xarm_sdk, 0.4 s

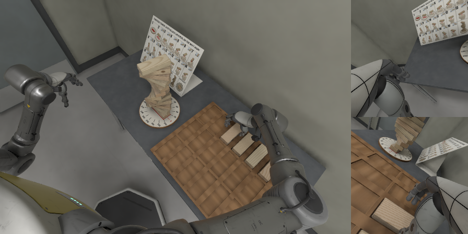R 666 -404 788, 0 0 -100, 46 89 0, 62, tips 12 12 134, 26 90 136, 7 90 136, -11 43 71. L 476 335 949, -1 0 -100, -97 -26 1, 104, tips 9 10 133, 25 -112 135, 6 -113 135, -11 -113 131. Base. Camera 175 -276 1587, 48 19 -86, 37 -93 1
right.set_servo_cartesian([665.9, -403.5, 788.1, 179.9, -0.3, 152.4])
right.set_gripper_position(508)
right.move_thumb(12.2, 11.9, 134.3)
right.move_index(25.8, 90.0, 135.5)
right.move_middle(7.0, 90.0, 135.7)
right.move_ring(-10.8, 43.2, 71.2)
left.set_servo_cartesian([475.9, 335.1, 949.4, 179.6, 0.0, -75.0])
left.set_gripper_position(850)
left.move_thumb(8.8, 9.9, 133.1)
left.move_index(24.9, -112.5, 134.8)
left.move_middle(6.5, -112.6, 135.3)
left.move_ring(-11.4, -113.3, 131.3)
base.move(0.0, 0.0, 0.0)

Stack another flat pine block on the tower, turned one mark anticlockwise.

right.set_servo_cartesian([665.3, -407.3, 785.4, 180.1, -0.2, 152.5])
right.set_gripper_position(511)
right.move_thumb(12.1, 12.0, 134.3)
right.move_index(25.8, 90.2, 135.5)
right.move_middle(7.0, 90.2, 135.7)
right.move_ring(-11.3, 43.1, 71.2)
left.set_servo_cartesian([475.8, 335.4, 949.1, 179.5, -0.1, -75.0])
base.move(-0.1, 0.0, 0.0)
